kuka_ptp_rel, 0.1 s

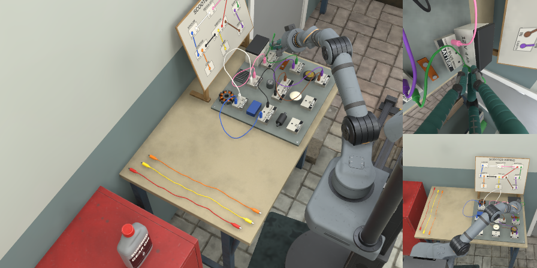R joints 73 -27 58 72 63 20 -49, 626 -567 82, 66 -29 -69, 71 54 45, 10. Torso joints 770. Base. Camera 2 911 1653, 34 -46 -82, -85 -52 -6

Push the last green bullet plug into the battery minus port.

PTP_REL {A1 3.14, A2 -4.83, A3 0.97, A4 -0.22, A5 4.49, A6 -2.96, A7 -2.95}
GRIP(8.7)
